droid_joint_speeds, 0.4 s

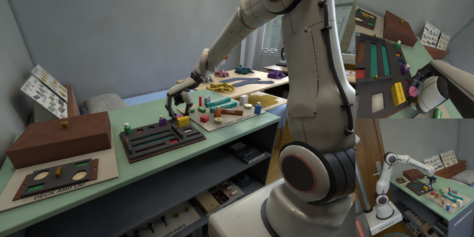R joints 10 17 105 33 51 -98, 643 30 43, 0 2 -100, 71 70 2, 30, tips 22 40 177, 34 91 178, 9 91 178, -14 61 79, -31 60 72. Torso joints 413. Base. Camera -72 372 419, 81 -38 -44, -44 -90 -5

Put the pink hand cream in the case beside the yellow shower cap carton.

[0.00, 0.00, 0.00, 0.00, 0.00, 0.00, 0.71, 0.000, -0.011, 0.001, 0.001, 0.013, 0.001, 0.000, 0.013, 0.001, 0.000, -0.002, 0.012, 0.000, -0.003, 0.011, 0.000, 0.000, 0.000, 0.000]
